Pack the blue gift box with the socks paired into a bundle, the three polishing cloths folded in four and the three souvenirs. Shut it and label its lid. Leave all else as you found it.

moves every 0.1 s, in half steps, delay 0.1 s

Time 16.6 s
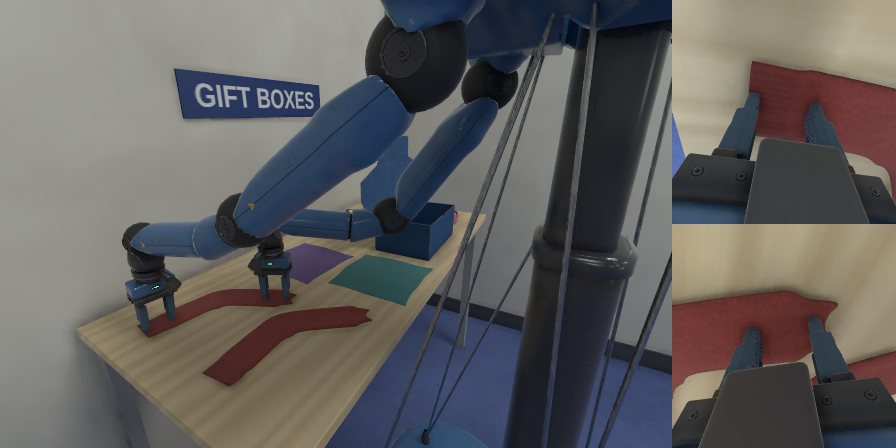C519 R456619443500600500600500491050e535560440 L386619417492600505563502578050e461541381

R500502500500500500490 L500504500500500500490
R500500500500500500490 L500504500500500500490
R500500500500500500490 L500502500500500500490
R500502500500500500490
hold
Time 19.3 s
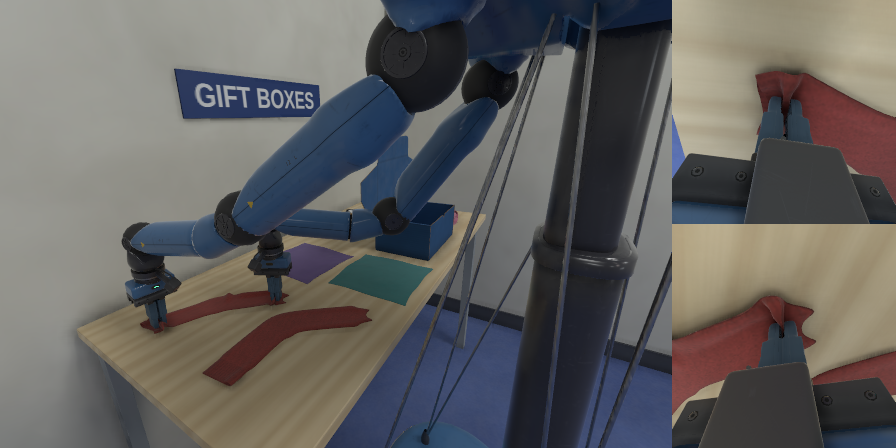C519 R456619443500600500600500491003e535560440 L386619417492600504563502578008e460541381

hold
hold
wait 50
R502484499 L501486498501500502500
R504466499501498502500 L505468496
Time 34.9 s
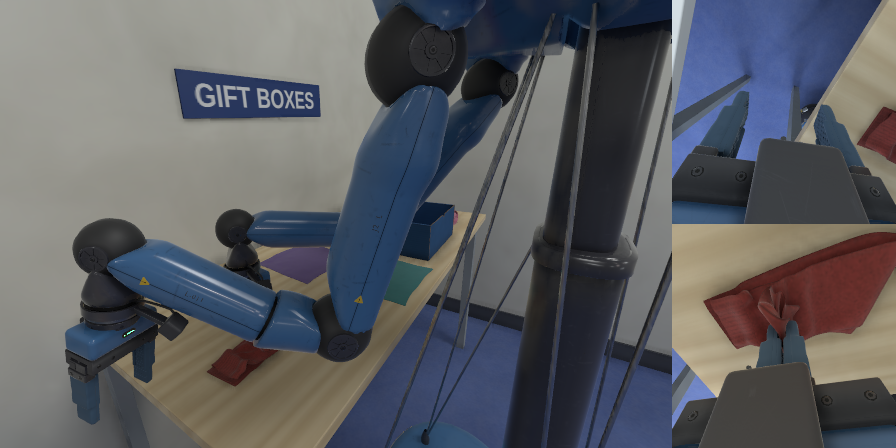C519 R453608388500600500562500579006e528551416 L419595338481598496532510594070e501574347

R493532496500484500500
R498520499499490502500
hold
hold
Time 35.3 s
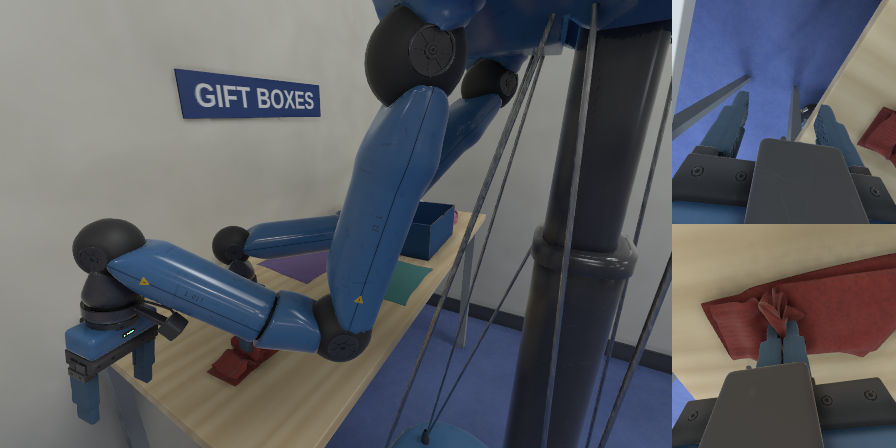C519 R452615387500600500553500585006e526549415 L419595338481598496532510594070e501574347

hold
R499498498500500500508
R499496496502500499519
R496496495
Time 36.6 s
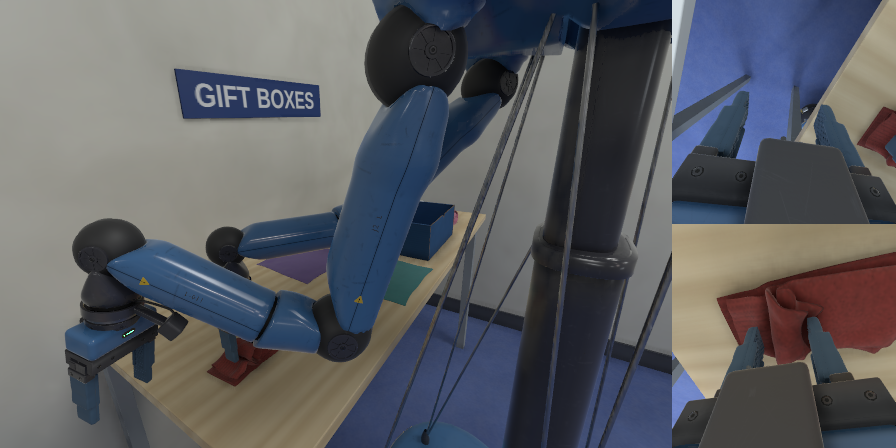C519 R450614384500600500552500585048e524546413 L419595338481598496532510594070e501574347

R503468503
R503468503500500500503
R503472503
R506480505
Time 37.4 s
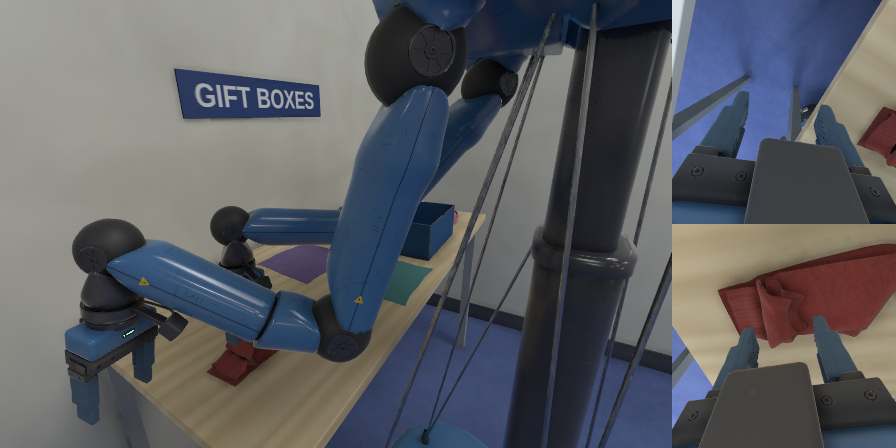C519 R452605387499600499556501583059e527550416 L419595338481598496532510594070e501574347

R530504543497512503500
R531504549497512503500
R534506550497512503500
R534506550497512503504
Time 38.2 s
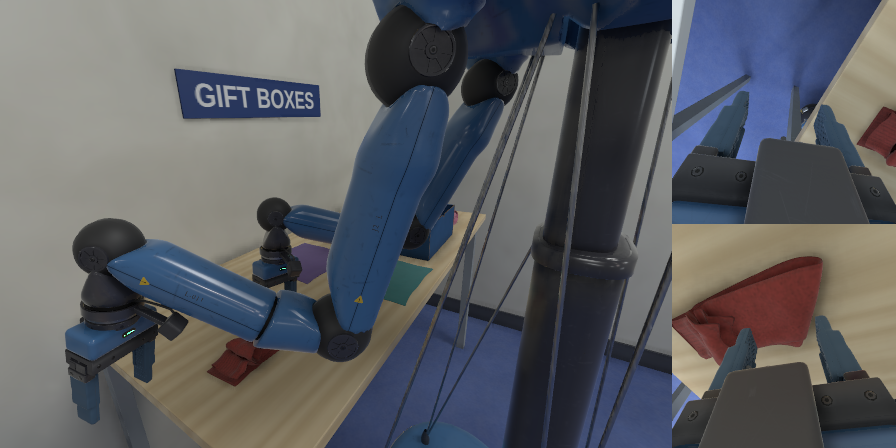C519 R465607407494600493569509572064e545566428 L419595338481598496532510594070e501574347

R509502516500508500500
hold
R499500498500500500500
hold
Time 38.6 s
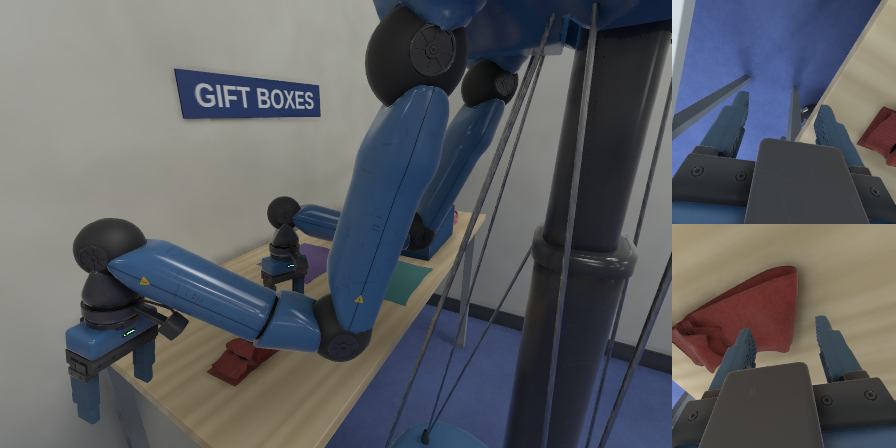C519 R468607411493599493573510568064e548568430 L419595338481598496532510594070e501574347

hold
R502510499
R502524499501500498500
R502532499
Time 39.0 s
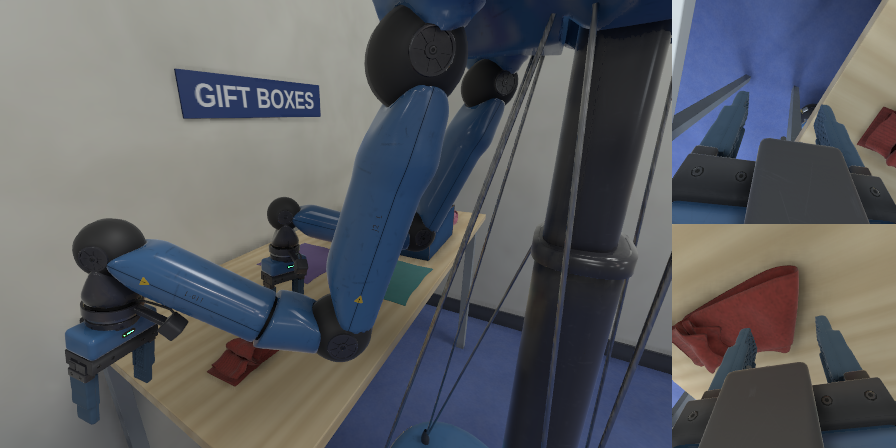C519 R468608410492599493573510568064e548568430 L419595338481598496532510594070e501574347

R499530498501500498500
R501528498504500499500
R502524499504500499500
R500520500
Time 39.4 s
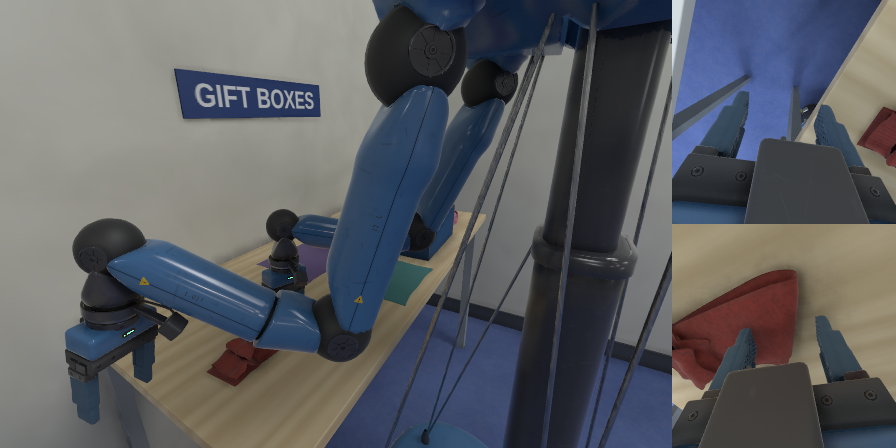C519 R468615410494600495573508568064e548568430 L419595338481598496532510594070e501574347

R500516500
R500510500
R500508500500500500494
R499506498
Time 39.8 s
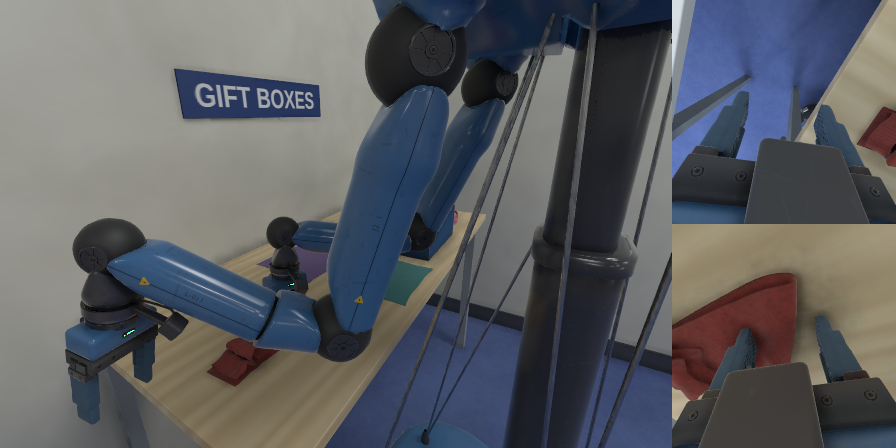C519 R468618410495600495573507568064e549568430 L419595338481598496532510594070e501574347

R497504497500500500486
R494504495
R494504493499500498478
R494506495
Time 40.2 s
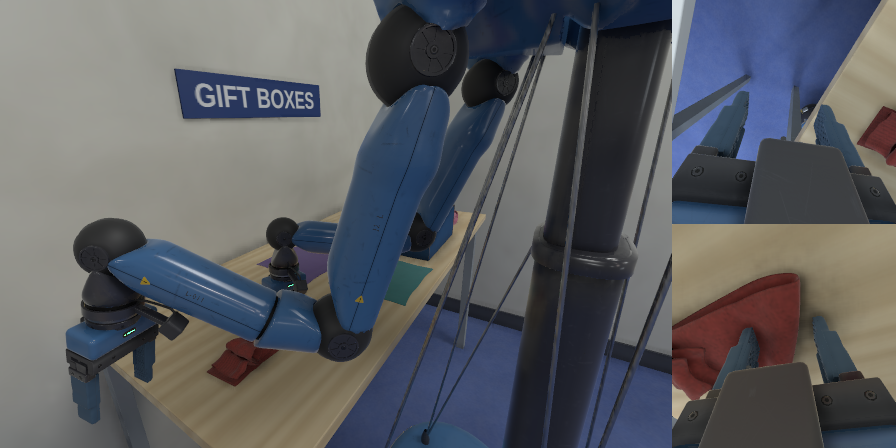C519 R467619409494600495573508568058e548567429 L419595338481598496532510594070e501574347

R496506495501500498490
R496506493502500499490
R496506495502500499493
R494506495
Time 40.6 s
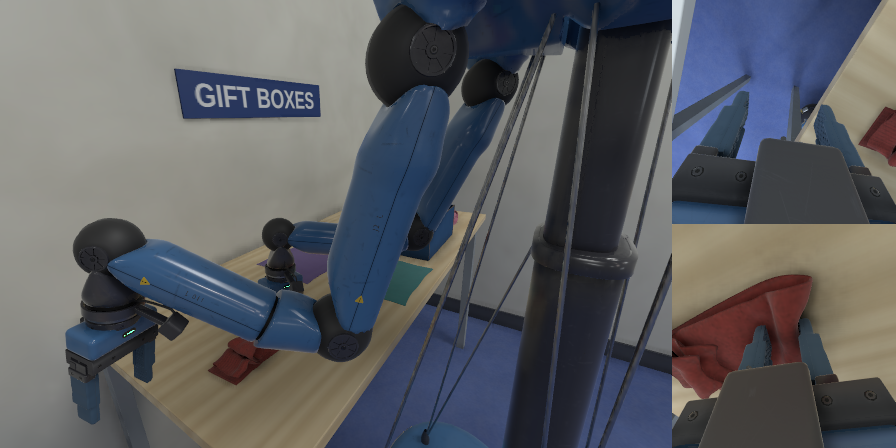C519 R466618408494600495573508568032e546566429 L419595338481598496532510594070e501574347

R496506495499500498490
R494506493
R494508493501500498494
R496506493
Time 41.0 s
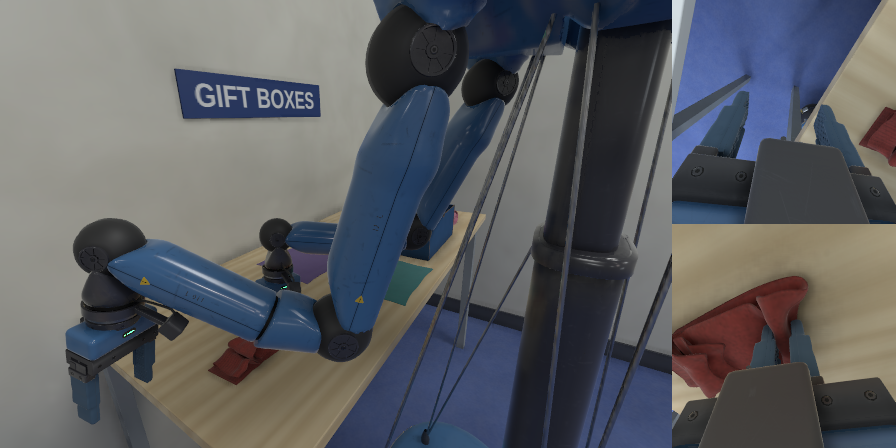C519 R464618407494600495573508568016e545566428 L419595338481598496532510594070e501574347

R496508493500500500494
R496508493500500500494
hold
hold
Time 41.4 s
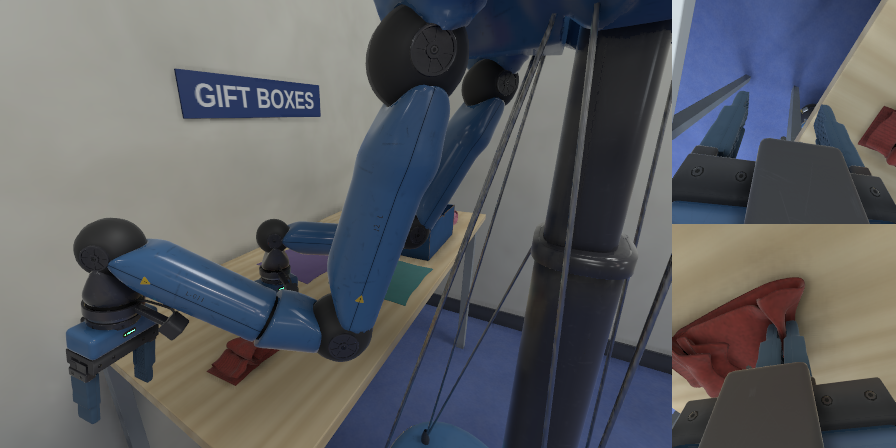C519 R463618405494600495573507568007e543565427 L419594338481598496532510594070e501574347

hold
hold
R504496505501500498500
R507486510503498495500
R508482514
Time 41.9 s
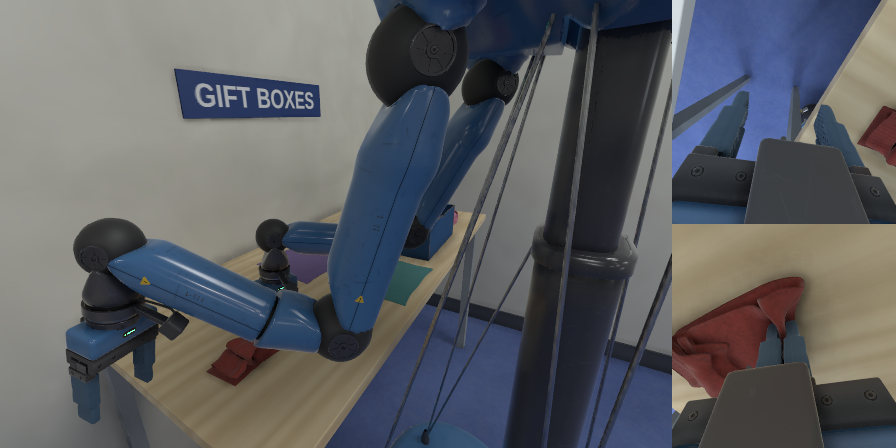C519 R463618406495600496573506568007e543565427 L419595338481598496532510594070e501574347

R509478516503498497500
R512480519503498497500
R513486521501498498500
R516492525501498498500
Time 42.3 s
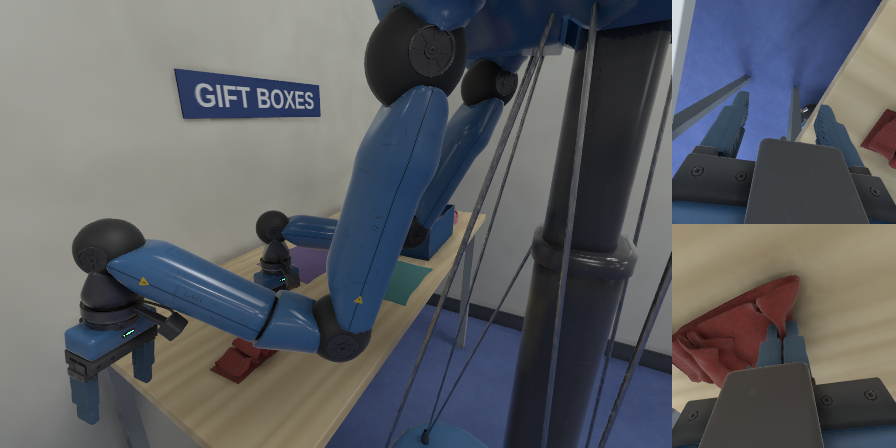C519 R465614409498600498572503569007e544565428 L419595338481598496532510594070e501574347

R514492527502496499500
R514494527504496499500
R514492525503498497500
R512492519
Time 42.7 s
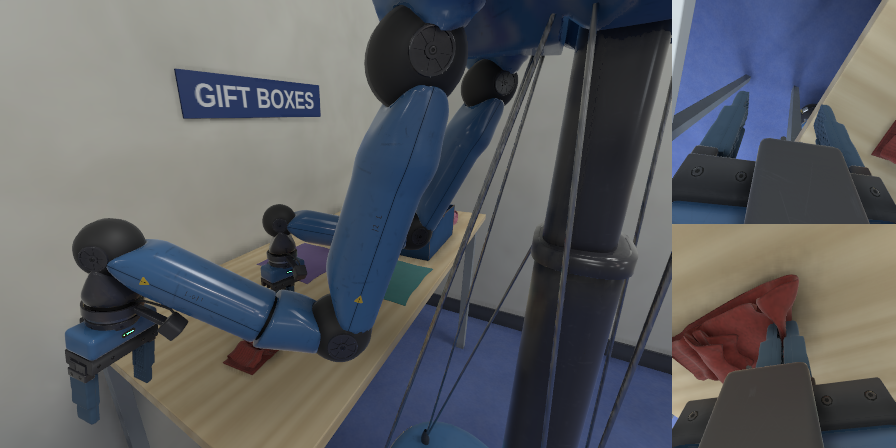C519 R468612415498600499570502571007e546567430 L419595338481598496532510594070e501574347

R507490510501498498500
R502486501501494498500
R497480497502492499500
R495476489500490500500
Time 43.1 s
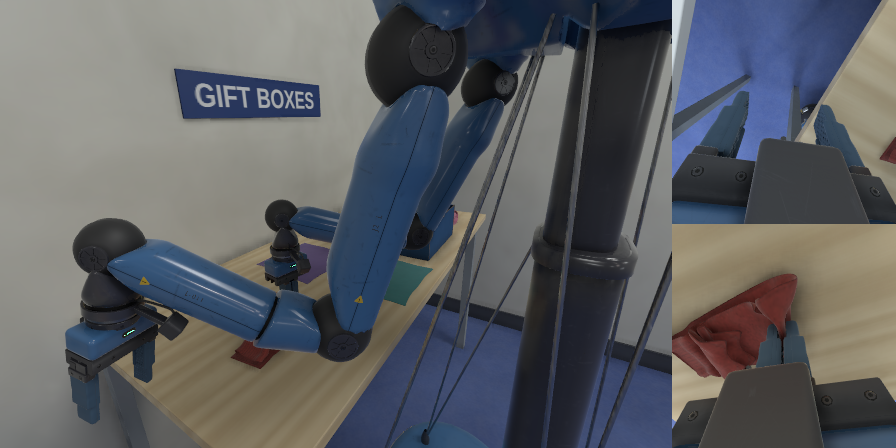C519 R470610418500600500569500573007e547567431 L419595338481598496532510594070e501574347

R494474485500490500500
R490476482500490500500
R488478481500490500500
R487484477500490500500
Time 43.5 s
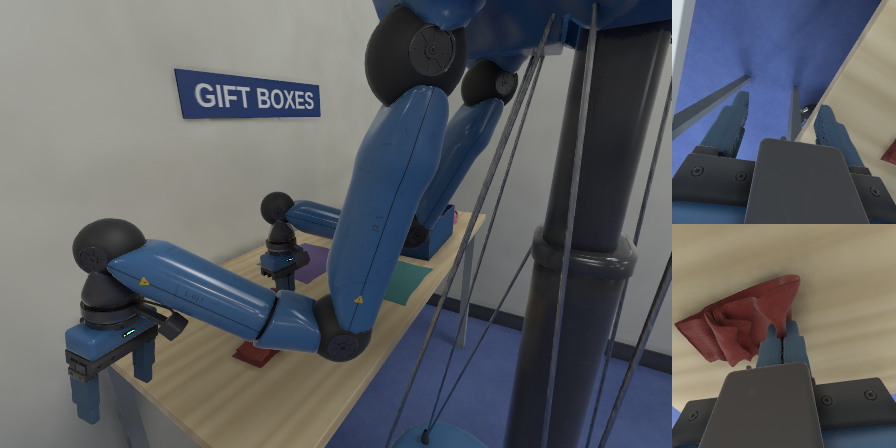C519 R468604415500600500563500577007e544565430 L419595338481598496532510594070e501574347

R485490471500488500500
R482492466500488500500
R480492462500488500500
R479494458500488500500
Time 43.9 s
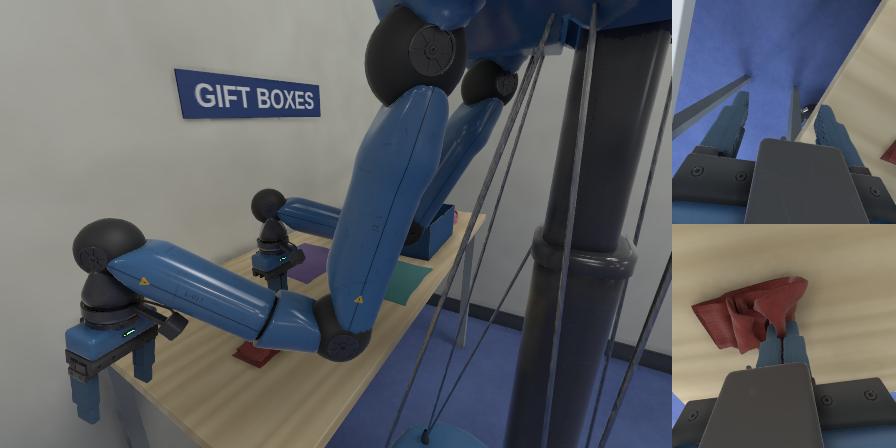C519 R465602409500600500557500582007e540563427 L419595338481598496532510594070e501574347

R480496460500488500500
R481500464500486500500
R482506466500486500500
R482512466500488500500
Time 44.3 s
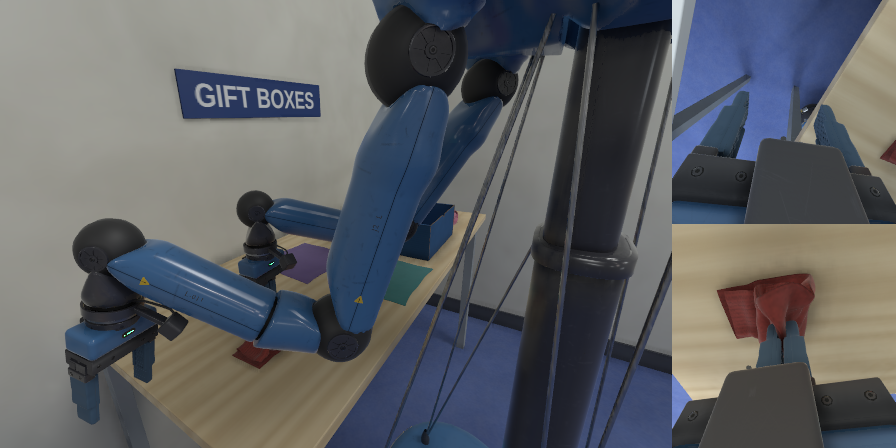C519 R460601400500600500549500587006e535558422 L419595338481598496532510594070e501574347

R482516468498488501500
R484520474498488501500
R489522476500488500500
R490522480501490502500
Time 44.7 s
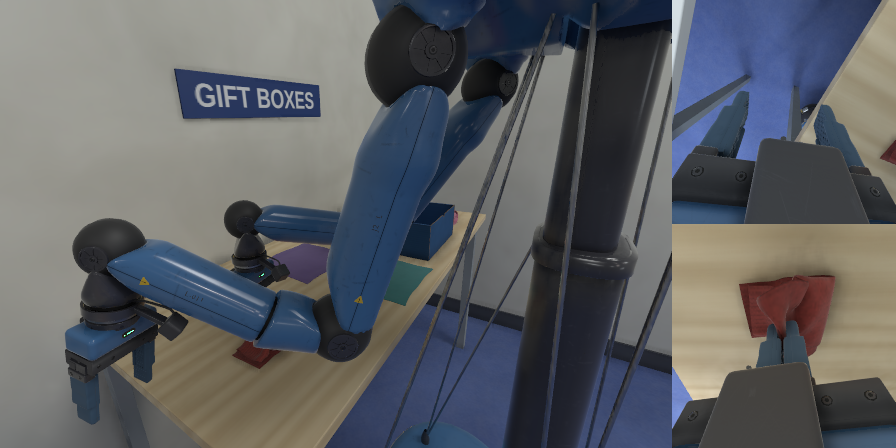C519 R456605393501600500541500591006e531555419 L419595338481598496532510594070e501574347

R494526485501492502500
R495526489500492500500
R496522493498492501500
R497512497
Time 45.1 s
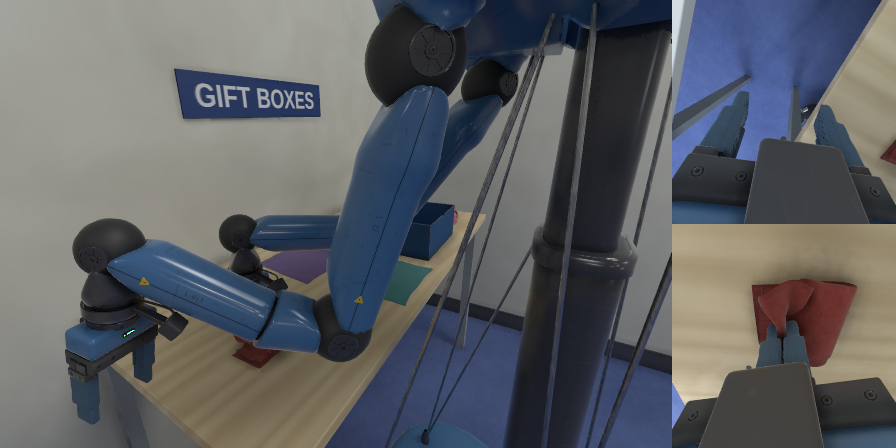C519 R454610389500600501534499594006e529552417 L419595338481598496532510594070e501574347

hold
hold
hold
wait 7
R499500498500500500507
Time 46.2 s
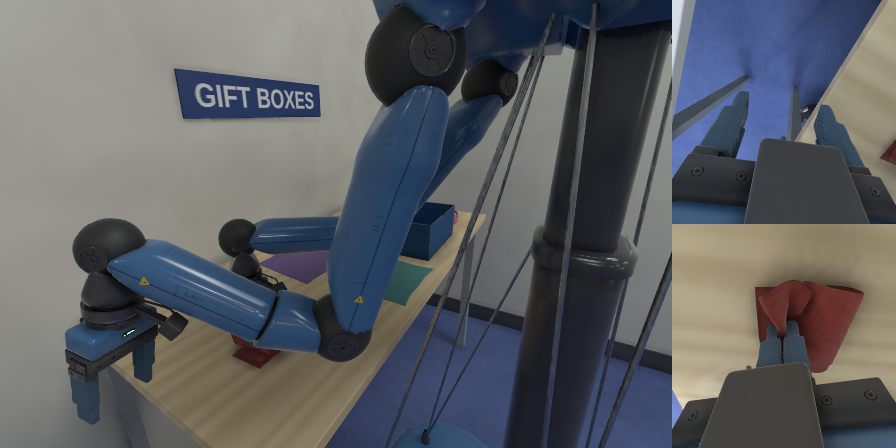C519 R454612389500600500533500595006e529552417 L419595338481598496532510594070e501574347

R498502494500500500520
R495502491
R495500489500500500531
R494500487
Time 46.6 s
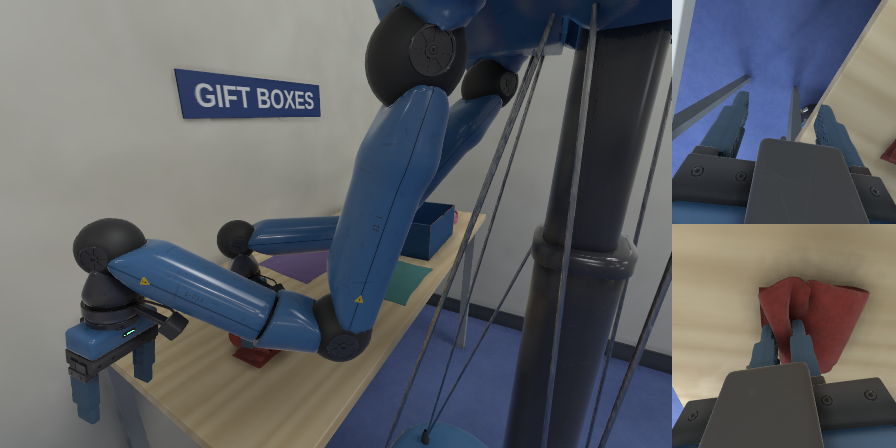C519 R453612388500600500533500594024e528551416 L419595338481598496532510594070e501574347

R495498485500500500518
R496498487
R497498490500500500509
R499492496500502500500
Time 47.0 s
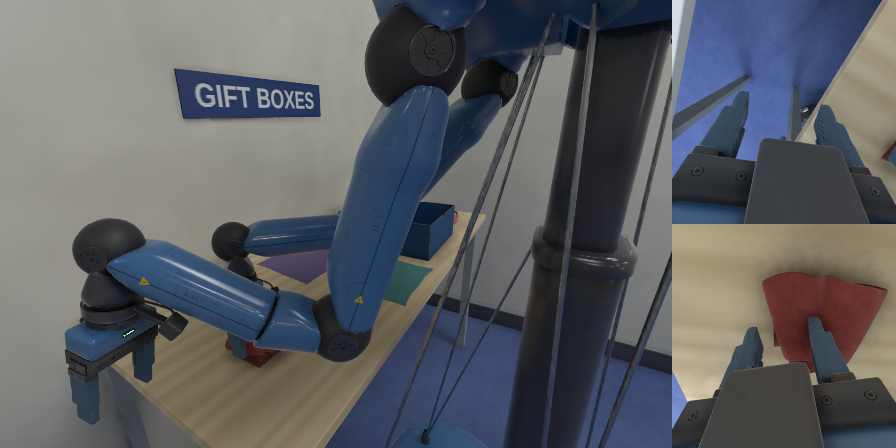C519 R452612385500600500533500594057e527549414 L419595338481598496532510594070e501574347

R502482499500504500508
R502474501500506500500
R503468503500506500508
R504468505500506500500
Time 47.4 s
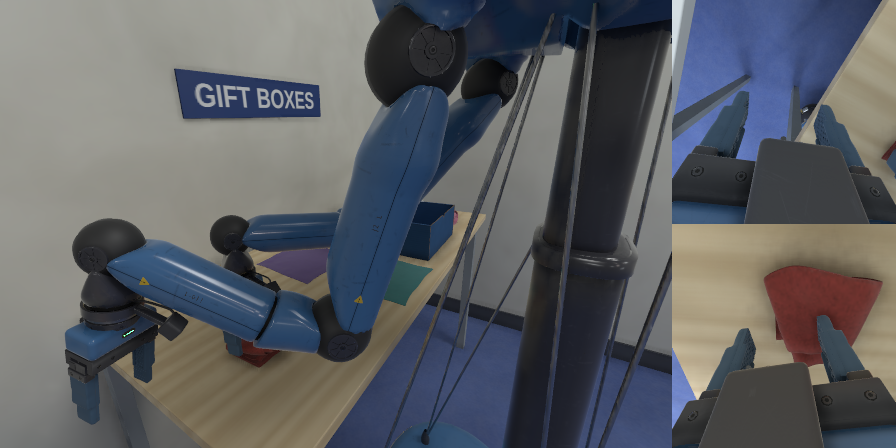C519 R452608385500600500536500593073e527549414 L419595338481598496532510594070e501574347

R506474507500506500507
R507484510500506500500
R509492516500506500506
R513496521500506500500
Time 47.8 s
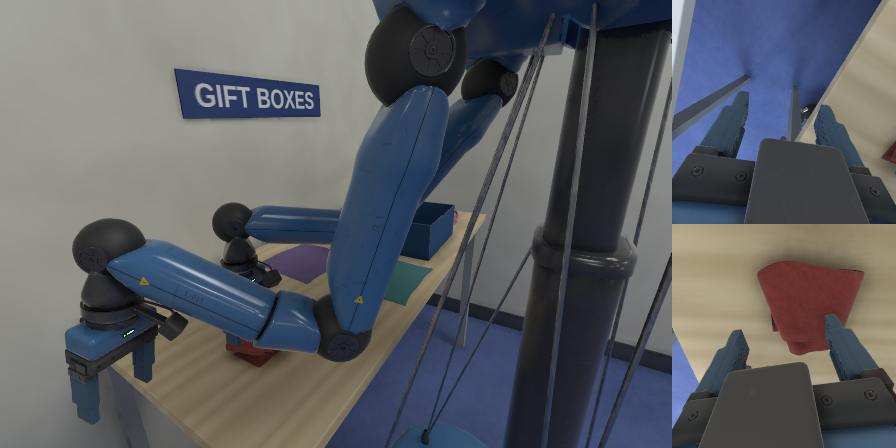C519 R454603387500600500540500592088e528551415 L419595338481598496532510594070e501574347

R516496526500506500506
R514498525500506500500
R511498522500506500500
R508498512
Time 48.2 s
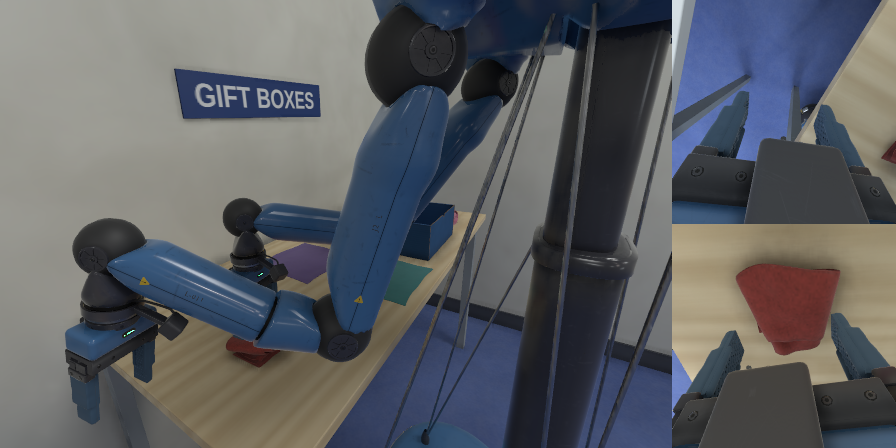C519 R457602392500600500545501590094e531555418 L419595338481598496532510594070e501574347

hold
hold
hold
R500514500500502500500
